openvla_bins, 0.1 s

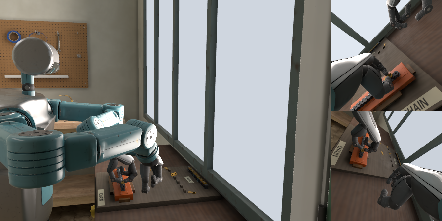R -43 239 880, -1 99 14, 37 -12 92, 12, tips 18 28 106, 17 66 108, 6 43 74. L -147 253 1026, 0 99 13, -97 3 -24, 0, tips 18 -35 106, 19 -55 108, 7 -44 65. Base. Camera 445, 1 -99 -13

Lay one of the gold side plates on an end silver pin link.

128 128 128 128 128 128 31 128 128 128 128 128 128 128 128 128 128 130 128 128 128 128 1 128 128 128 128 128 128 128 128 128 128 128 128
